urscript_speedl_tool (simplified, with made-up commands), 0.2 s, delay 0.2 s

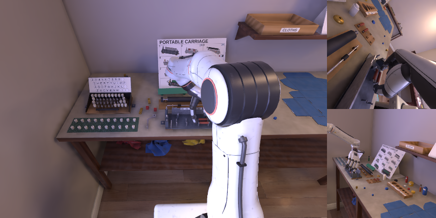R 201 580 503, 4 93 -36, 100 -5 -1, 39, tips 21 24 176, 21 108 178, 9 62 103, -14 58 91, -31 56 82. Base. Camera 628, 0 71 71, 100 0 0

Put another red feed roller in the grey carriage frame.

speedl(in_tool([-0.001, -0.001, -0.045, 0.00, 0.00, 0.00]), a=5)
rq_move(181)
set_thumb([0.000, 0.000, 0.000])
set_index([0.000, -0.007, 0.000])
set_middle([0.000, 0.000, 0.005])
set_ring([0.000, -0.005, 0.009])
set_little([0.003, 0.000, 0.005])
set_base([0.000, 0.000, 0.00])
